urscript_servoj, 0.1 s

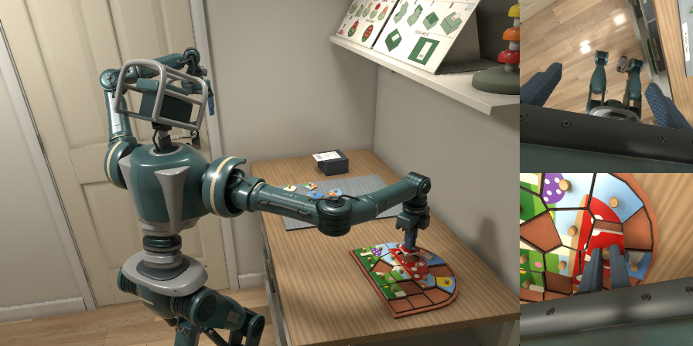R joints 114 95 -114 69 -92 89 -98, 306 -687 66, -1 -1 -100, 95 -30 0, 11. L joints 153 31 -120 90 -39 99 -131, 386 158 388, 0 0 -100, 0 -100 0, 110. Torso joints 357. Base. Camera -760 -851 834, 75 49 -44, 52 -85 -7
servoj([1.9813, 1.6608, -1.9876, 1.2118, -1.6102, 1.5541, -1.7022]) # right
rq_move(230) # right
servoj([2.6689, 0.5357, -2.0948, 1.5767, -0.6813, 1.7314, -2.2808]) # left
rq_move(0) # left
set_torso([0.357])
set_base([0.000, 0.000, 0.0000])

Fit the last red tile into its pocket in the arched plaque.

servoj([1.9535, 1.6529, -2.0145, 1.2055, -1.5856, 1.5051, -1.7002]) # right
rq_move(255) # right
servoj([2.6683, 0.5347, -2.0948, 1.5759, -0.6812, 1.7314, -2.2810]) # left
